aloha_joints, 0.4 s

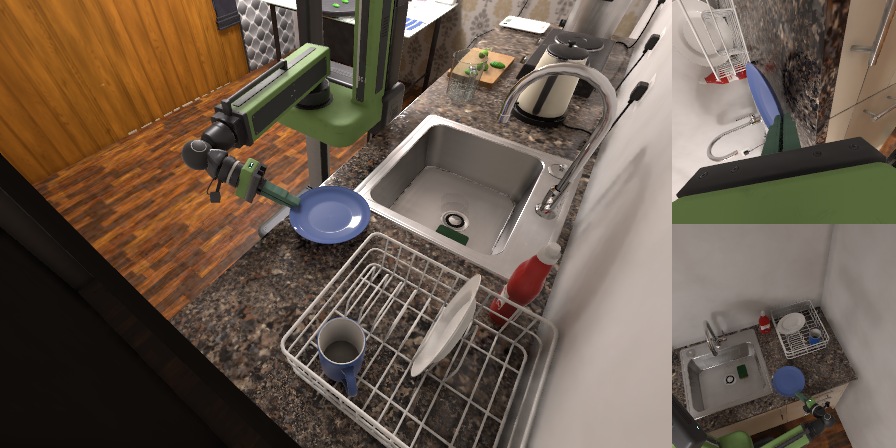R joints -9 9 65 -102 -2, 487 299 958, -34 84 -42, 10 -41 -91, 3. Torso joints 565. Camera 901 735 1558, -53 -39 -76, -59 81 -1
[-0.157, 0.009, 1.129, -1.772, -0.033, 0.02, 0.565]

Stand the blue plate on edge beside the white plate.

[-0.152, 0.007, 1.145, -1.769, -0.031, 0.00, 0.577]
